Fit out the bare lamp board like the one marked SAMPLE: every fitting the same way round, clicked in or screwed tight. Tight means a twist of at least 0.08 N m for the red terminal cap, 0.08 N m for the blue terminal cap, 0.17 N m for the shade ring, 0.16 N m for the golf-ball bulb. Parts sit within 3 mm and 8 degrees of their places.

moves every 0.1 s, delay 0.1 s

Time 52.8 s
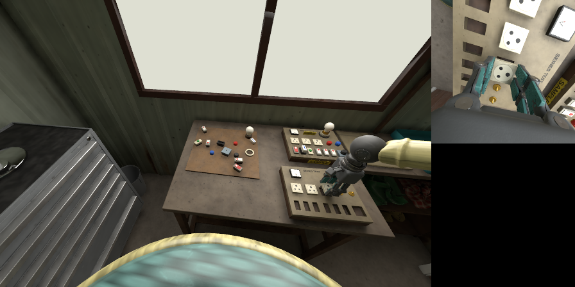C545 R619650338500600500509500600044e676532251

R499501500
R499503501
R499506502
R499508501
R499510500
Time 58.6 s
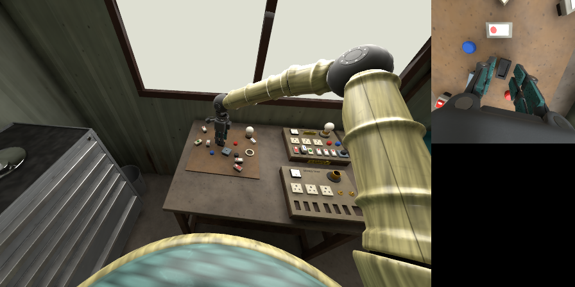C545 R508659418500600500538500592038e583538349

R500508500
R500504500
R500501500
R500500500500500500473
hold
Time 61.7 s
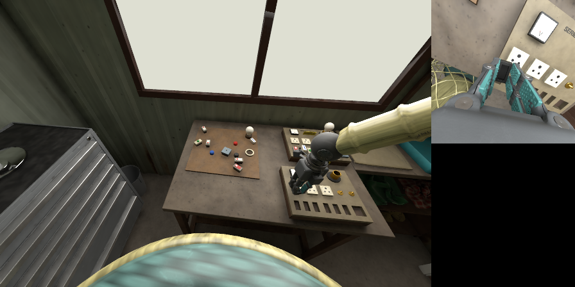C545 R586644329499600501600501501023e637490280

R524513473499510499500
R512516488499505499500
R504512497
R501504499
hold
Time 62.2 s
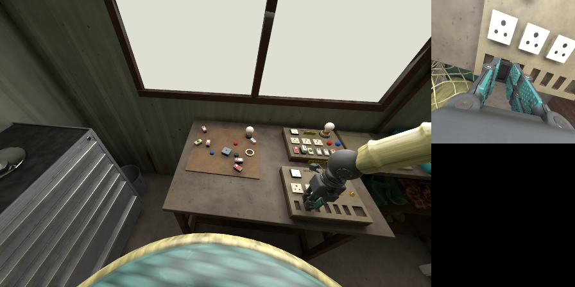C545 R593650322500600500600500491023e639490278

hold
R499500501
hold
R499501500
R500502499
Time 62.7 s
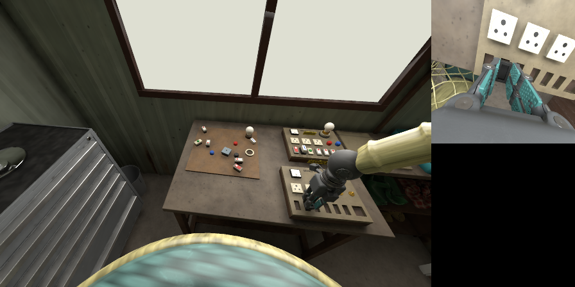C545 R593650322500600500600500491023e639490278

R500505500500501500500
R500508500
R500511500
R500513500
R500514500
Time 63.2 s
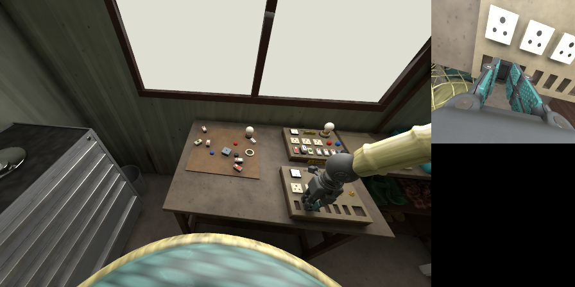C545 R593654322500600500599500490023e638492282

R500515500
R500517500
R501518500
R501512500
R501500500
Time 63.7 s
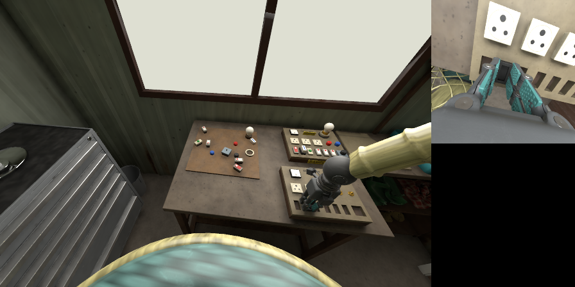C545 R593657322500600500599500490024e638494286

R501501501500500500500
hold
hold
hold
hold
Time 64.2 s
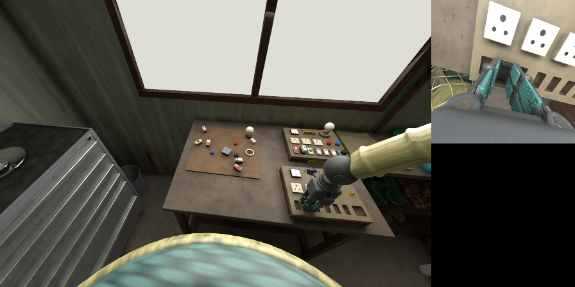C545 R593656322500600500599500490023e638494285

R500501502500500500511
R500500502
R500493501
R497485502
R488483510
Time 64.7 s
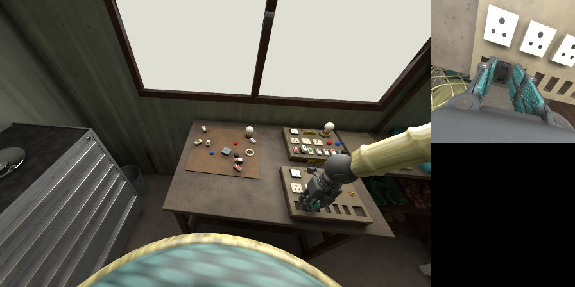C545 R593655322500600500599500490034e638493284

R478487521500499500500
R468495533
R461502540500498500525
R458505542
R458505543500499500500
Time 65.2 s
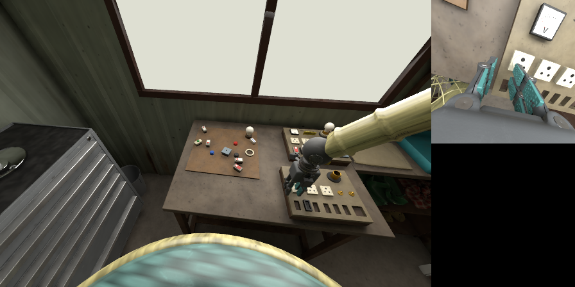C545 R577651338501600500600499492041e629492294

R458505543500498501500
R458505543
R458505543501499501500
R458504543e469514533
R458504542501498500500
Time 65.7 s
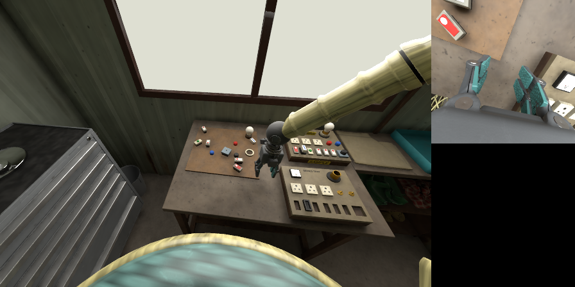C545 R554654361501600499600499495059e614500315

R458504542
R461505541501498501500
R464505538
R474505527
R485505516
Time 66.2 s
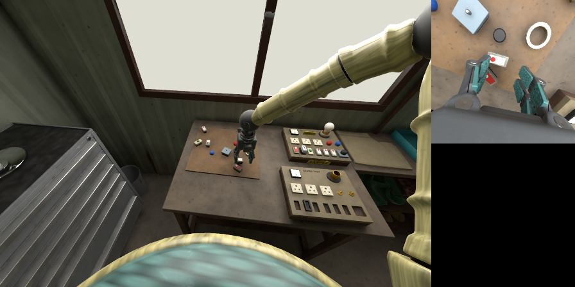C545 R533656383500600499600500497059e599511331

R494503507
R499501502
hold
hold
R500504499500499500500
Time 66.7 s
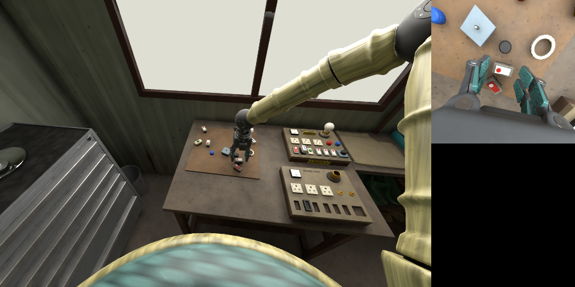C545 R531658386500600500600500497059e596513334

R500509499
R500511499
R500510500
hold
R499501500
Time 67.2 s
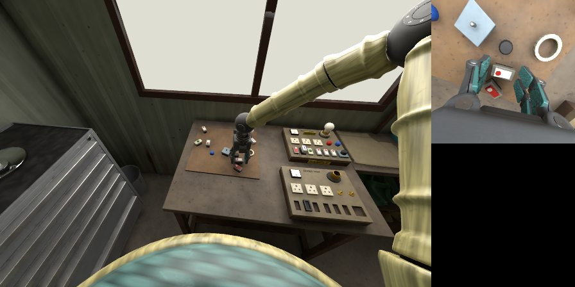C545 R531662385500600500600500498059e595516336

R499500499500500500473
hold
R500500500
hold
hold
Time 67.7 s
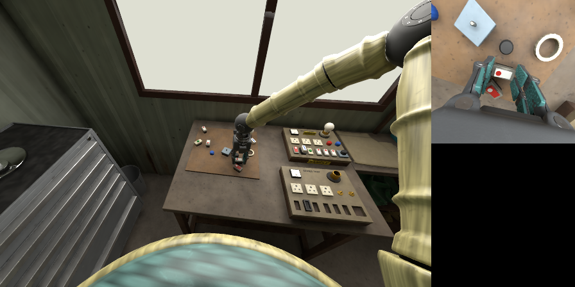C545 R531662385500600500600500498044e595516336

hold
hold
hold
R499500500
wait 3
R500492500
R501482499
R508470494500504500500e508477483
R517464487500508500500e514470475
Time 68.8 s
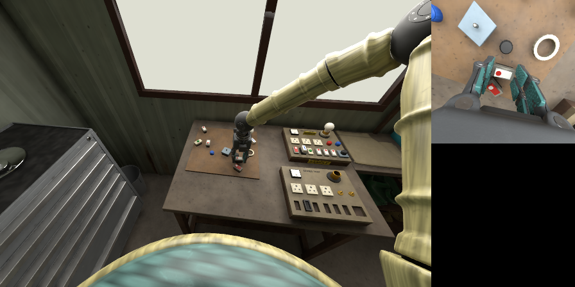C545 R531657385500600500600500497044e597511332

R531471478500514500500
R543485471499520500500
R548494468499523500500
R550498467499524499500
R550498467499524499500
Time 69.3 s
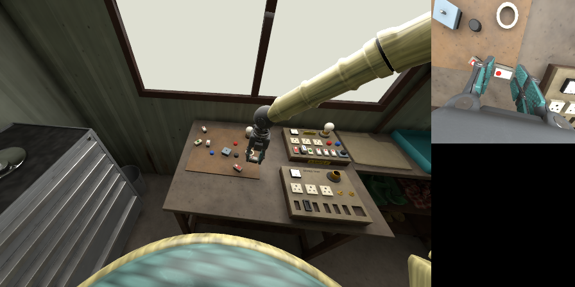C545 R549647373500600500595501469044e607499318

R550498467500523499500e517480469
R550498466500523500500e514480469
R550498466499524500500
R550498466499524499500
R551499467499523499500
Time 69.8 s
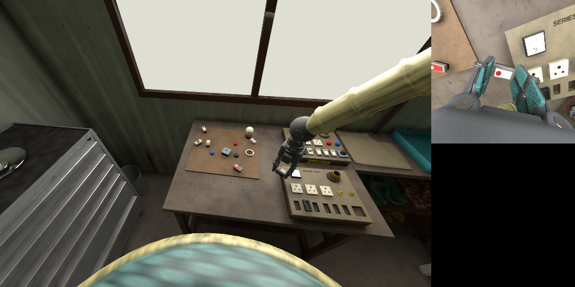C545 R579646353499600500568501427044e619487297

R551498467499523499500
R550498466499524499500
R550498466500524499500
R551498466500523499500
R551497466499523499500e511492467
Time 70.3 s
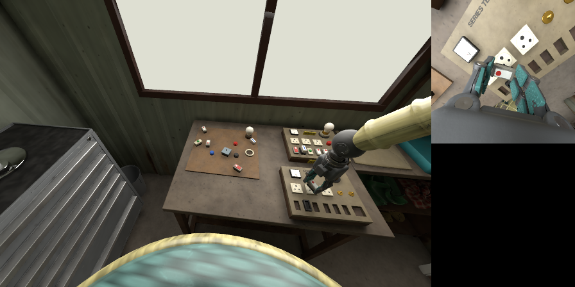C545 R603645336499600500534501406044e627482282

R550499467499523499500e508493470
R545504471499521499500e507497480
R537510476499517499500e506501491
R523515486499511499500e502504506
R510516494e499506517
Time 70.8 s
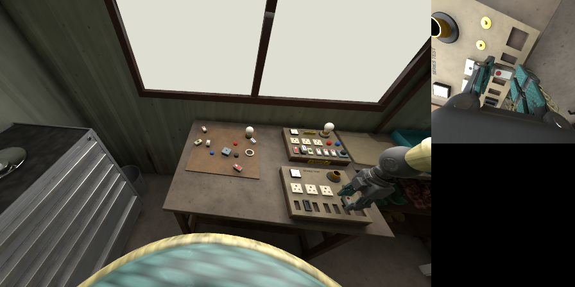C545 R628646320499600500495500400044e634481267

R503510498e497503515
R500503500500500499500e498501506
hold
hold
R498502500
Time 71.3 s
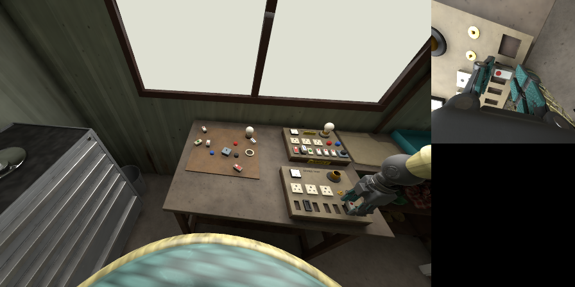C545 R631651318500600500491500400044e634482272

R497505500
R498507500
R499509500
R500512500
R500515500
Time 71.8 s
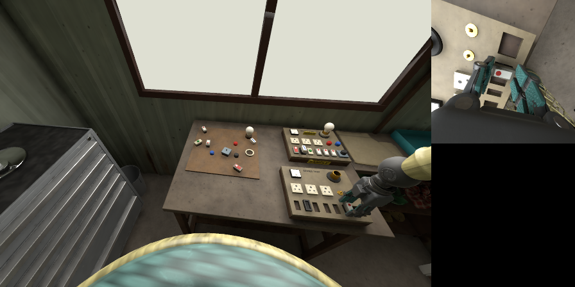C545 R630654318500600500490500400044e633484276

R500515500
R499515500
R499516500
R499514499
R500506499
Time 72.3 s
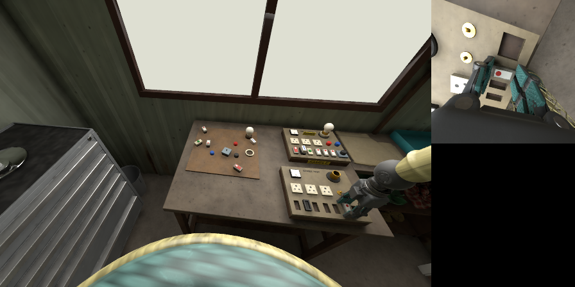C545 R631657319501600500491500400045e633486281

R500498499
R500496499
hold
R499496500
hold
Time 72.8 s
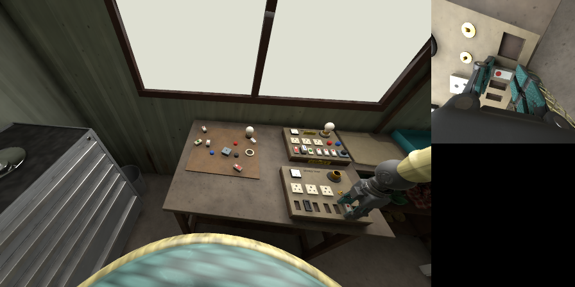C545 R630657318501600500491500400044e632485279

hold
R499496500500500501511
hold
hold
hold
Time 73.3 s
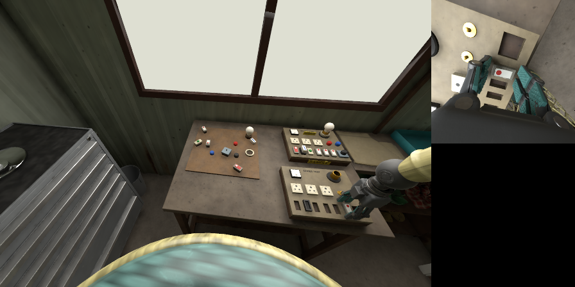C545 R630656318500600500491500400055e634485278

R500499500
R499491500
R497483500500498499500
R490479505500489499500
R480481511500478500500
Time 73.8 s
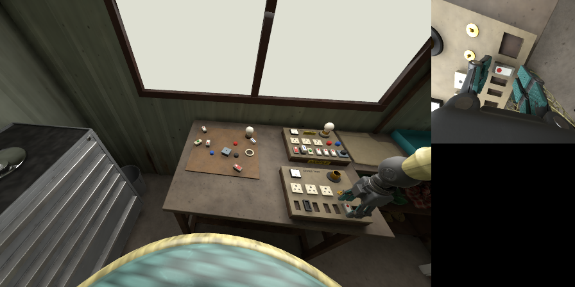C545 R630652318500600500492500400055e633483274

R469491517500465500500
R461500521499455500500
R456504524499451500500
R455503525500449500500e505515522
R455503524501449500500e503516524
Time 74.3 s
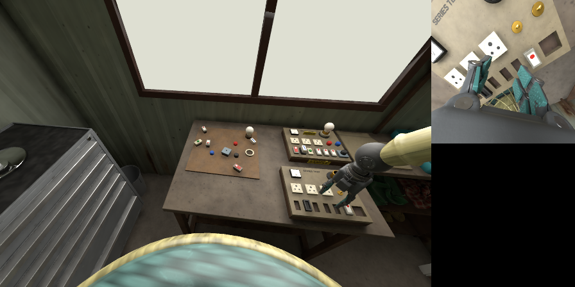C545 R613648327501600499557499418055e636486274

R455504524500449501504e503518525
R455504524500449501500e502519527
R455504524500450501500
R454503524500449501500
R454504524501449501500
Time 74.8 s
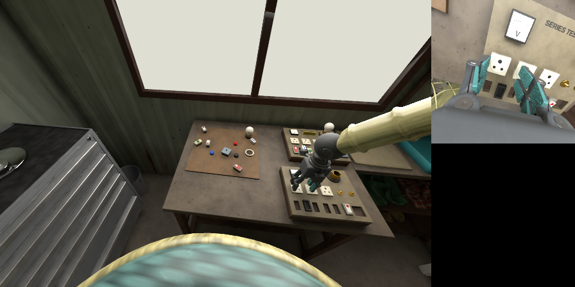C545 R588650341501600499600499502059e635495290

R455504524501449501500
R455504524500449501500
R455504524500449501500e484518532
R455504524500450500500e482518532
R455503524501450500500e483520531
